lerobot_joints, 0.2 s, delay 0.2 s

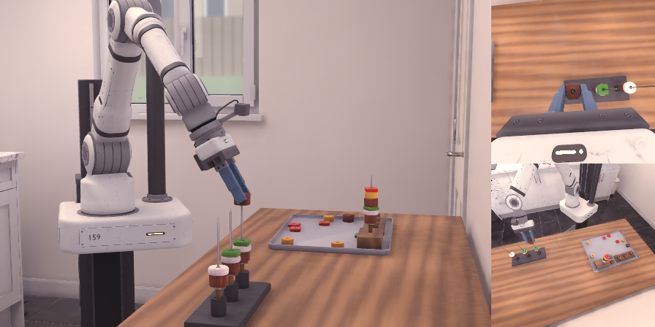R joints -13 29 94 34 42 109, 655 225 202, 23 44 -87, 88 -47 0, 29. Torso joints 510. Base. Camera 1973 -102 432, -96 25 -12, 25 97 0
{"j1.pos": -13.2, "j2.pos": 28.8, "j3.pos": 93.6, "j4.pos": 33.6, "j5.pos": 42.4, "j6.pos": 109.0, "grip.pos": 26, "t1.pos": 510.0, "forward.pos": 0.0, "left.pos": 0.0, "turn_left.pos": 0.0}

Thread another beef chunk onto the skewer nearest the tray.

{"j1.pos": -13.2, "j2.pos": 32.6, "j3.pos": 96.8, "j4.pos": 38.6, "j5.pos": 36.6, "j6.pos": 102.4, "grip.pos": 25, "t1.pos": 510.0, "forward.pos": 0.3, "left.pos": 0.0, "turn_left.pos": 0.0}
